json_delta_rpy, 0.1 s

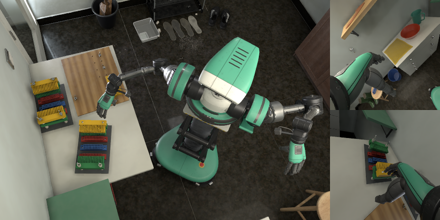R 247 -538 182, 0 0 -100, 99 -14 0, 83, tips 15 -2 124, 21 96 126, 4 95 125, -13 96 122, -28 97 106. L 198 401 482, 1 0 -100, -87 -50 -1, 96, tips 15 12 123, 21 -106 124, 4 -106 125, -13 -107 122, -28 -104 102. Base. Camera 783 -35 1766, -40 -12 -91, -43 90 7

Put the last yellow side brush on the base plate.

{"right": {"position": {"x": -20.3, "y": -11.2, "z": 0.0}, "rotation": {"roll": 0.0, "pitch": 0.3, "yaw": -3.5}}}
